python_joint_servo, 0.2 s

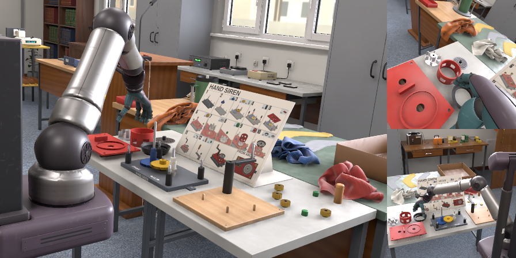R joints -38 43 12 68 -12 38 33, 514 494 118, -22 17 -96, 90 41 -14, 96, tips 15 -13 121, 21 110 120, 4 115 119, -13 120 113, -28 117 92. Torso joints 591. Base. Camera -333 -918 489, 61 75 -23, 78 -62 8
arm.servo_j([-0.660, 0.748, 0.209, 1.188, -0.201, 0.660, 0.574])
arm.gripper.move(0.096)
arm.move_thumb(0.015, -0.013, 0.121)
arm.move_index(0.021, 0.110, 0.120)
arm.move_middle(0.004, 0.115, 0.119)
arm.move_ring(-0.013, 0.120, 0.113)
arm.move_little(-0.028, 0.117, 0.092)
torso.move(0.591)
base.move(0.000, 0.000, 0.000)

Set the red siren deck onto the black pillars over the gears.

arm.servo_j([-0.863, 0.886, 0.053, 0.994, -0.257, 0.786, 0.870])
arm.move_thumb(0.015, -0.026, 0.115)
arm.move_index(0.022, 0.119, 0.116)
arm.move_middle(0.004, 0.120, 0.117)
arm.move_ring(-0.013, 0.120, 0.114)
